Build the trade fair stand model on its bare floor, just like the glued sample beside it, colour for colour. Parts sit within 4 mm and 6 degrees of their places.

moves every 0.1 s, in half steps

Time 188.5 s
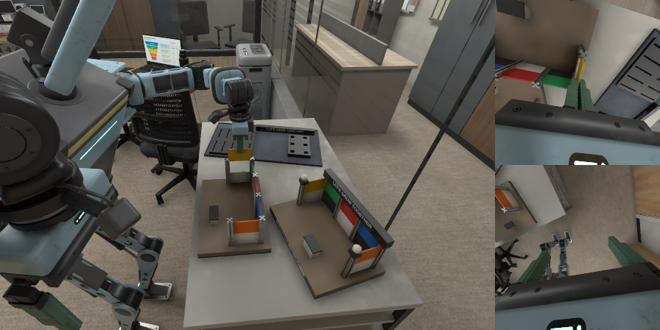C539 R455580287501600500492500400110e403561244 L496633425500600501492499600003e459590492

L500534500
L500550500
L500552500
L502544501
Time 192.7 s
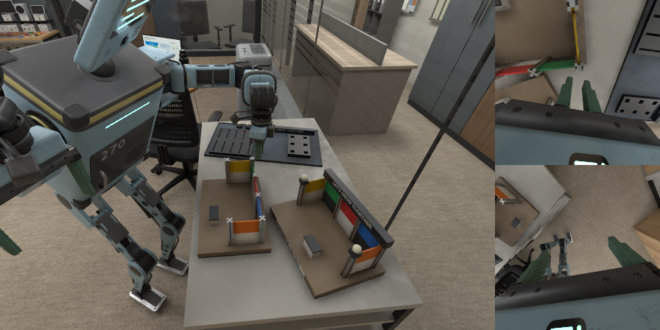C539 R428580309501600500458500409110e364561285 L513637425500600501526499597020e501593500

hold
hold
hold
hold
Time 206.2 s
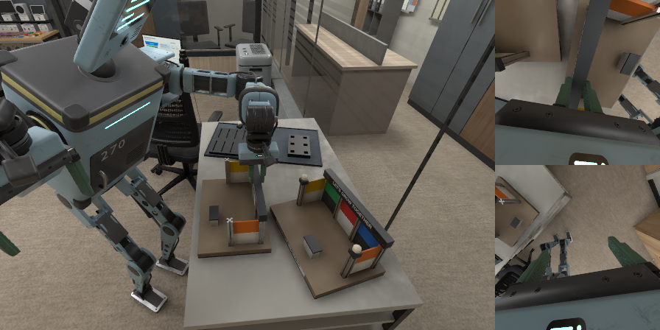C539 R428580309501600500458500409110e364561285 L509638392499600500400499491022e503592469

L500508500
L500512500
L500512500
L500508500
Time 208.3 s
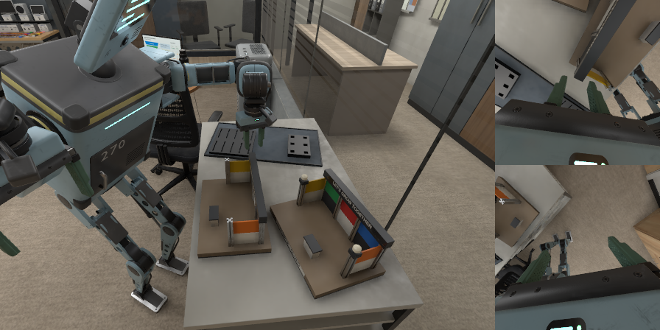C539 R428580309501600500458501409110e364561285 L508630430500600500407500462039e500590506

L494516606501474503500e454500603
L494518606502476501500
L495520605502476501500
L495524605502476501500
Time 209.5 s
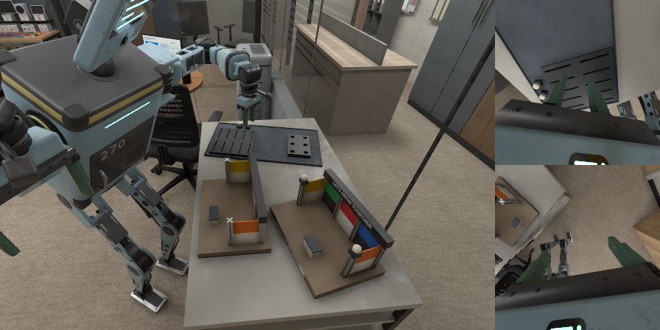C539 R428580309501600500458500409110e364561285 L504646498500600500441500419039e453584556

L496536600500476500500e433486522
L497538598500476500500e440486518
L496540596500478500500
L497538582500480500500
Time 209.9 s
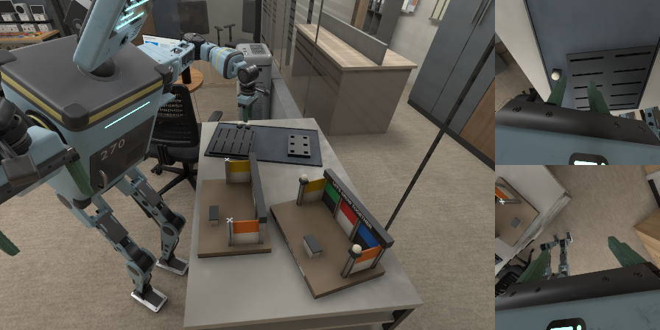C539 R428580309501600500458500409110e364561285 L503653517500600500454500411039e439581560

L496538568500484500500
L499532548501490498500
L499524529503494499500
L499516513502496501500
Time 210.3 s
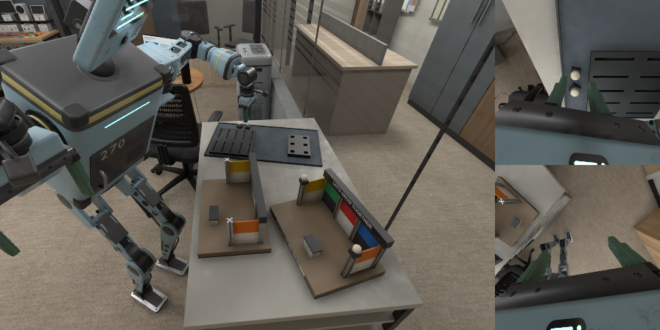C539 R428580309501600500458500409110e364561285 L503661531500600501464501407039e436580561

L500508504500498500500
hold
hold
L502512501
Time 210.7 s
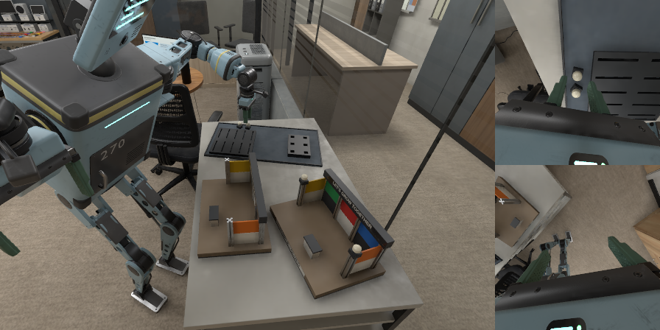C539 R428580309501600500458500409110e364561285 L503662532500600501465501406039e436580561

L502524501
L502536501
L500540500
L500534500
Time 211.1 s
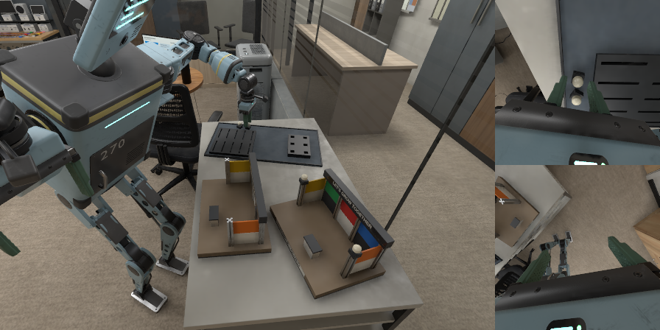C539 R428580309501600500458500409110e364561285 L503669532500600501465501406039e439580560

L500522500
L500510500
hold
hold
L500500500500500500461
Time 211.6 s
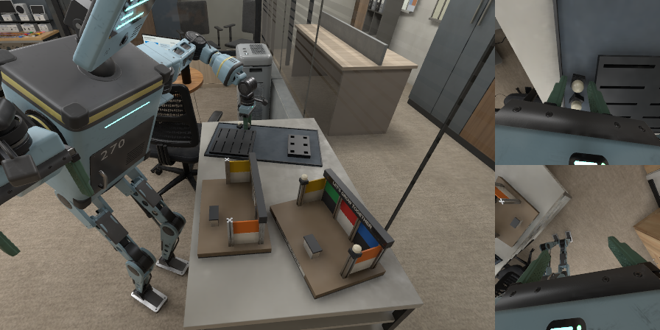C539 R428580309501600500458500409110e364561285 L503672532500600501465501406039e440581560

hold
hold
hold
hold
hold
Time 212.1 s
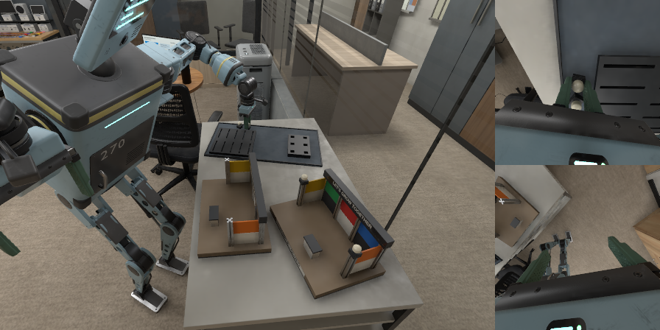C539 R428580309501600500458500409110e364561285 L503672532500600501465501406022e440581560

L500486496
L498470487e486502503
L496456467500498500500
L495450443500496500500
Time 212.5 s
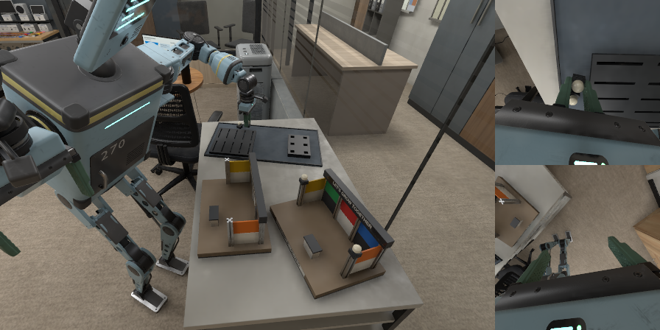C539 R428580309501600500458500409110e364561285 L502666529500600501465501406022e438581560

L494450421500494500500
L492456409499494502500
L492460402499494502500
L493464400499492502500
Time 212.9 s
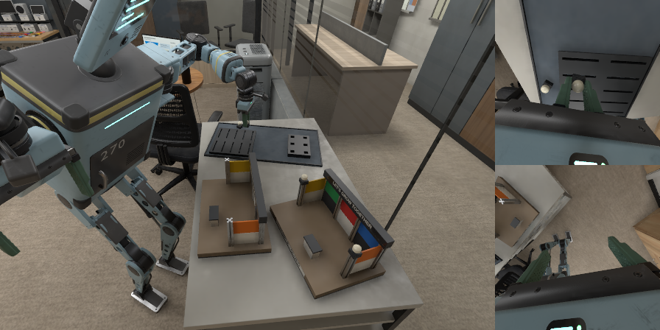C539 R428580309501600500458500409110e364561285 L501656510500600501470501405022e444582559

L492468397499492502500
L492472397500492500500
L492472397500494500500
L492474397499494502500
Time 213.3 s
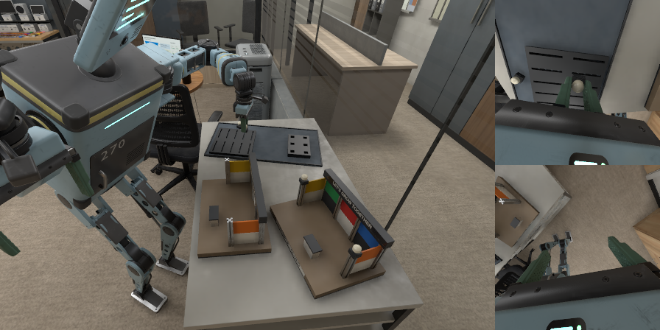C539 R428580309501600500458500409110e364561285 L499650488500600501475501403022e459587553

L492476397499492502500
L493476395500492500500e588518439
L493478395500492500500
L493478395500492500500
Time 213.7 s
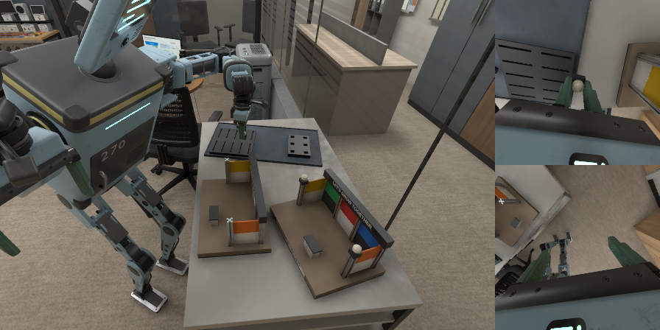C539 R428580309501600500458500409110e364561285 L498644465500600501481501402022e478591540

L491480394500492500500
L490480396500492500500
L493480395500492500500
L493482395498492499500
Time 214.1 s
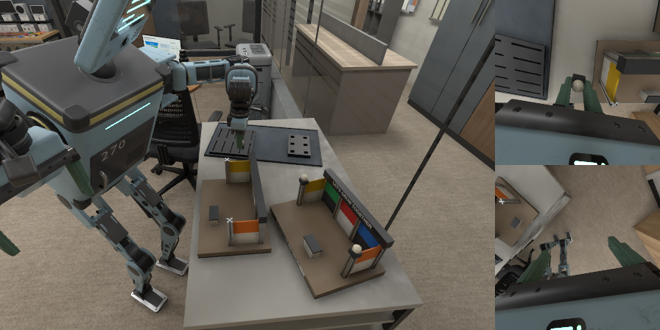C539 R428580309501600500458500409110e364561285 L496640442500600501487501401022e494593519

L491484394498494499500e545496394
L491484394499494502500e537492392
L492484393499492502500e529492389
L493486395498492499500e520494393
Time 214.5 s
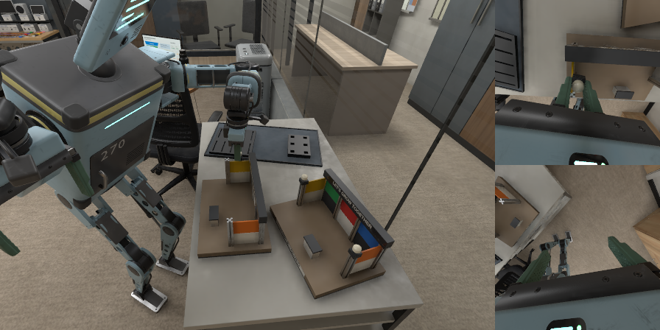C539 R428580309501600500458500409110e364561285 L494637419499600501493501400022e502592495

L493486395498492499500e512492391
L491486394498492499500e506490394
L492488393498492499500e498490391
L492488393498492499500e490488396
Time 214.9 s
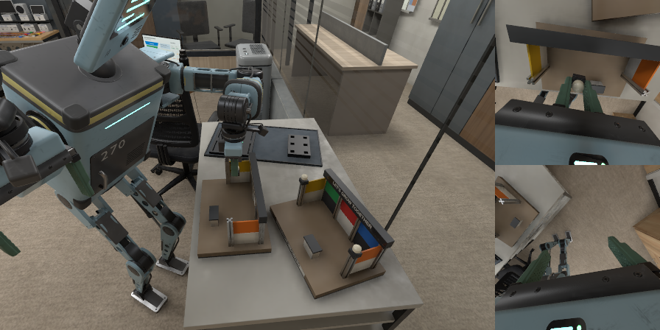C539 R428580309501600500458500409110e364561285 L492634396499600501499501400022e504590472

L492490393498492499500
L494492394498492499500
L495494396498494499500
L494498401498494499500
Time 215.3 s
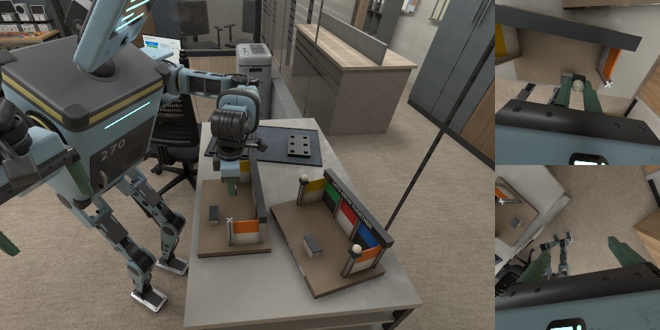C539 R428580309501600500458500409110e364561285 L490632373499600501504501400022e499588449

L495502415498494499500
L496506432498496499500
L499510455498496499500
L499512474
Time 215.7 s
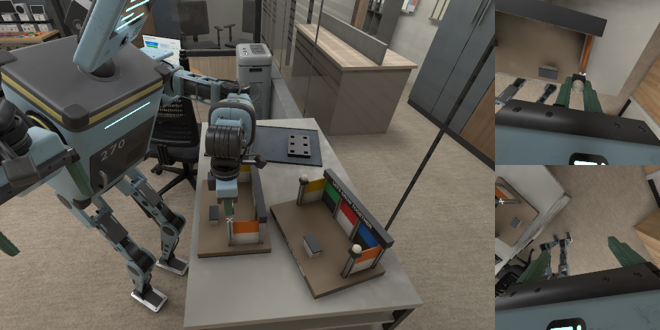C539 R428580308501600500458500409110e364561285 L489633358499600501508501400022e492588435

L500508488
hold
hold
hold
L500510500e500500500
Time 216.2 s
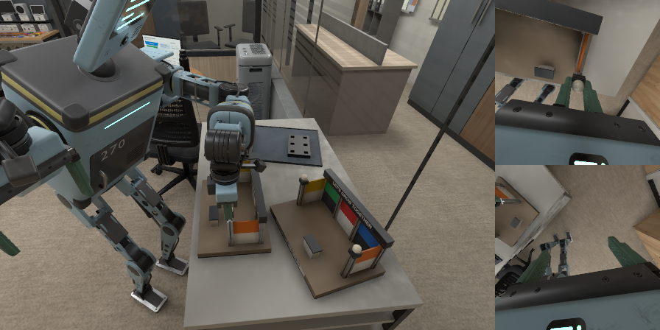C539 R428580309501600500458500409110e364561285 L489634357500600500509500400022e491588434

L500518500e501500498
L501520498
L500518500
L500514500
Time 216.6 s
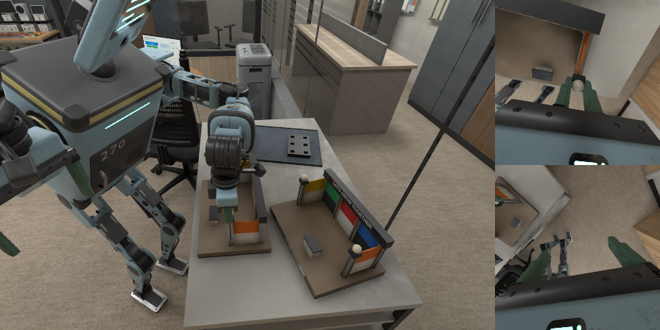C539 R428580309501600500458500409110e364561285 L489638357500600500509500400022e491589434

L500510500
L500508500
L500510500
L500512500
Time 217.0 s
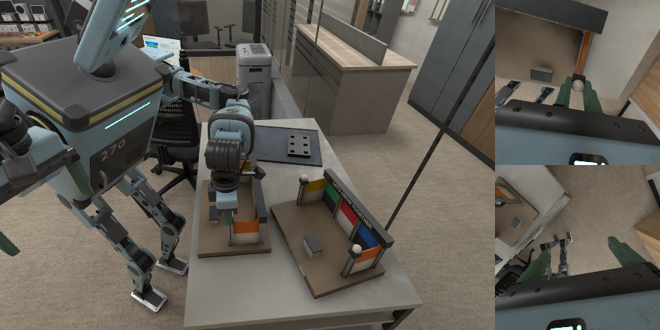C539 R428580309501600500458500409110e364561285 L489640357500600500509500400022e491590434

L500512500
L500508500
hold
hold
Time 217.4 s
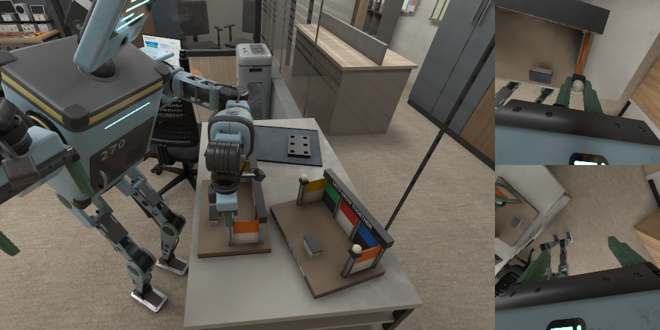C539 R428580309501600500458500409110e364561285 L489642357500600500509500400022e491591434

L500504500500500500517
hold
hold
hold
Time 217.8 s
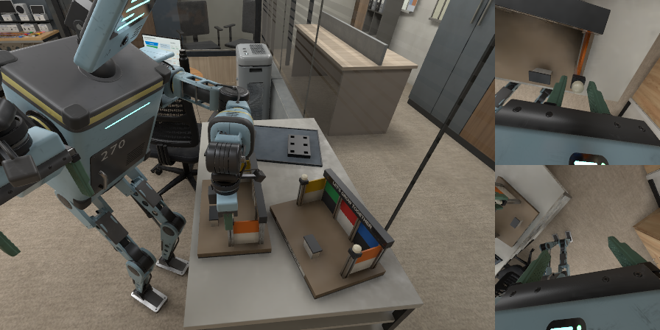C539 R428580309501600500458500409110e364561285 L489642357500600500509500400039e491591434

L500490500
L500476500
L500462500
L499454502
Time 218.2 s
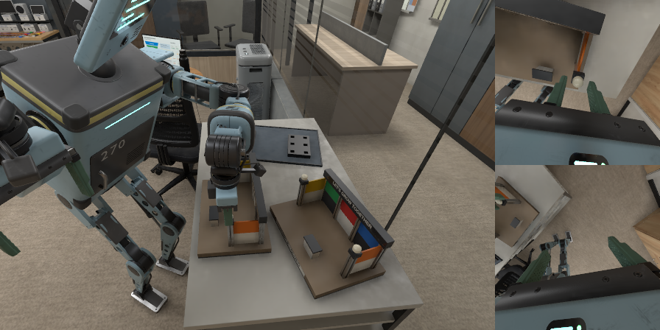C539 R428580309501600500458500409110e364561285 L489638357500600500509500400039e491589434

L500460516500502500500
L501474540500506500500
L502486567500510500500
L502494590502512501500e539500582
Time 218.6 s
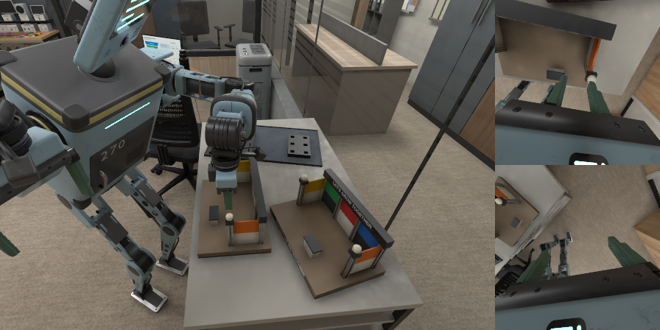C539 R428580309501600500458500409110e364561285 L489631367500600500503500400039e495587441

L501500603502514501500e538502595
L500504608500514500500
L501508610502514501500
L501510610502514501500
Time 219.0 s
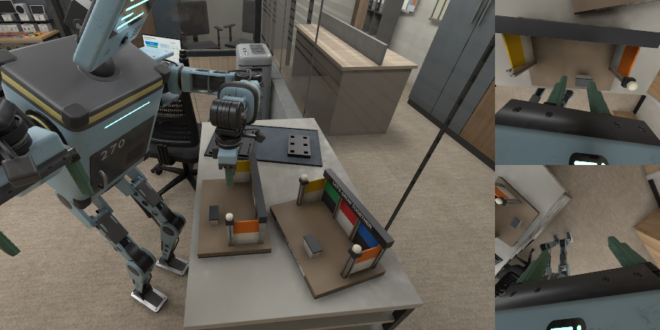C539 R428580309501600500458500409110e364561285 L490632390500600500493500400039e502589463

L501510610502514501500
L501510610502516501500
L501512610502516501500e497504610
L501514610502514501500
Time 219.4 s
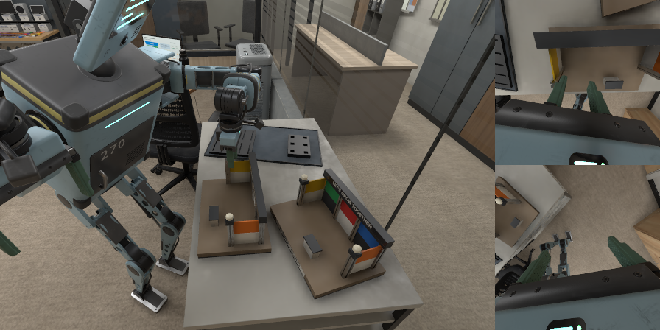C539 R428580309501600500458500409110e364561285 L490634414500600500482500402039e504591486

L501514610502514501500
L502514609502514501500
L502514609502514501500
L502516609500514500500
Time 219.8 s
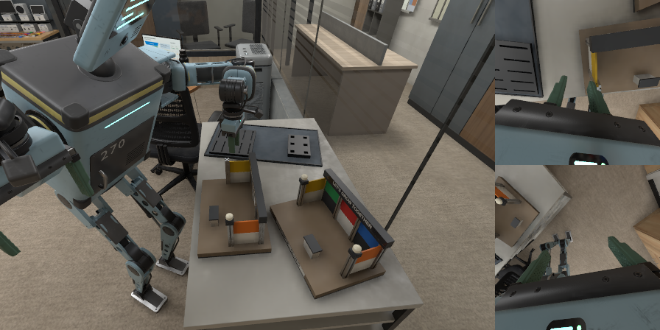C539 R428580309501600500458501409110e364561285 L491637438500600500472500404039e497592511

L501516610500516500500
L502516609502516501500
L500518608502514501500
L501518606502514501500
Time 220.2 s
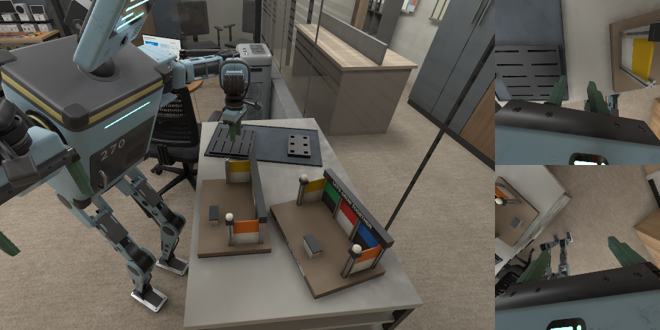C539 R428580309501600500458500409110e364561285 L491641461500600500461500408039e482592535

L501518606500514500500
L500518608500514500500
L502520609500514500500
L503520607500514500500e397474555
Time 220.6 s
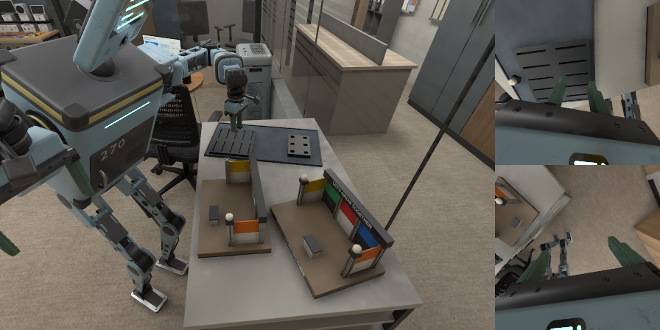C539 R428580309501600500458500409110e364561285 L491645485500600500451500413039e460586553

L504522605500514500500e400478542
L504524605500514500500e406476532
L501526606502514501500e416476524
L501526606501514498500e423480515
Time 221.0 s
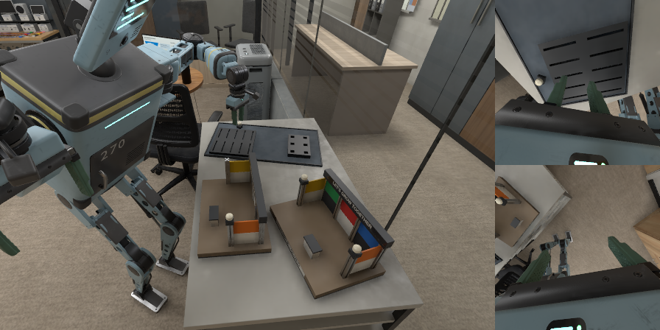C539 R428580309501600500458500409110e364561285 L492650508499600500443500418039e439581560

L503528603501514498500e433482511
L503532600500514500500e448486506
L503532588500512500500e460490504
L502532574503510499500
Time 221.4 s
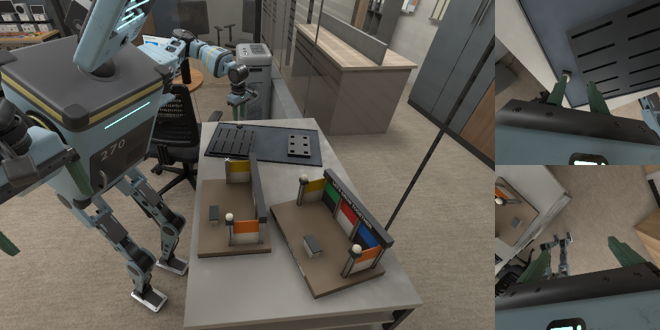C539 R428580309501600500458500409110e364561285 L492657528499600500435500424039e427578562

L502530550503506499500
L501526529
L501518514500502500500
hold
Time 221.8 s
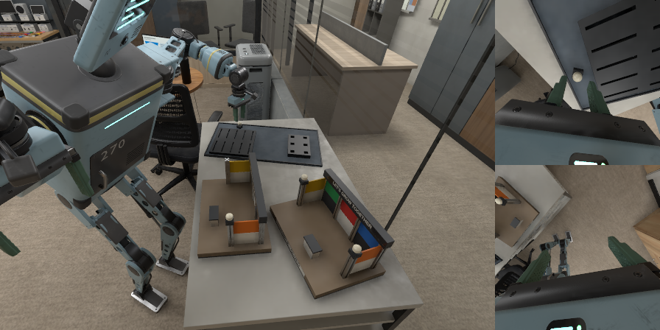C539 R428580309501600500458500409110e364561285 L493662534499600501433500426039e426578562

hold
hold
hold
L501512498500498500500
L501526498500496500500
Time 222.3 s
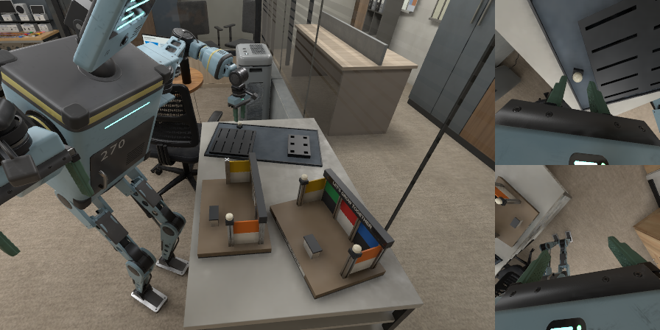C539 R428580309501600500458500409110e364561285 L493663534499600501433500426039e427578562

L500536500
L502540501
L500534500
L500522500
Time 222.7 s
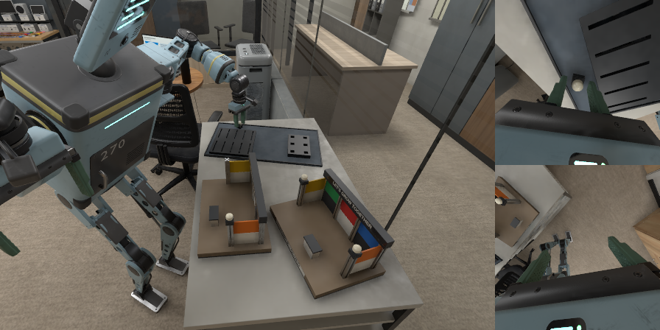C539 R428580309501600500458500409110e364561285 L493670534499600501434500425039e431579561

L500510500
L500504500
hold
L500500500500500500461
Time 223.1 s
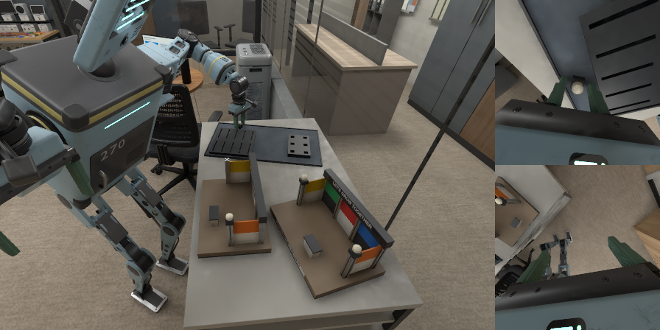C539 R428580309501600500458500409110e364561285 L493672534499600501434500425039e431579561

hold
hold
hold
hold
hold
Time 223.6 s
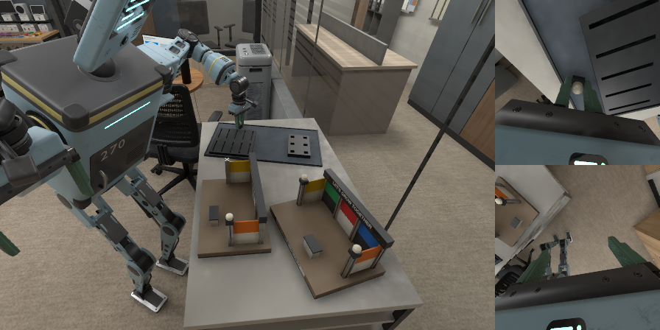C539 R428580309501600500458500409110e364561285 L493672534499600501434500425023e431579561

L500486496
L498470487500502500500e487502502
L496458467500508500500
L494452448500512500500
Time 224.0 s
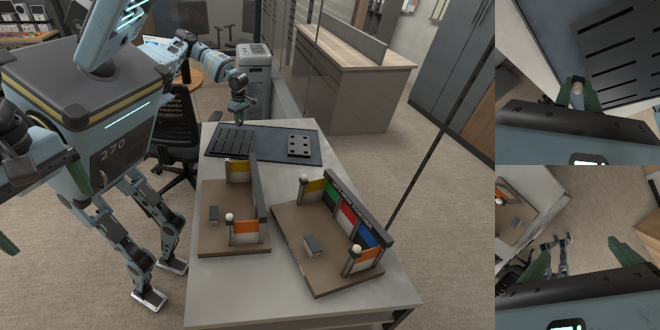C539 R428580309501600500458500409110e364561285 L492665529499600501431500427023e430579562

L494448429500514500500
L492448416500516500500
L492452409500518500500e532514498
L491454406499520502500e545520495
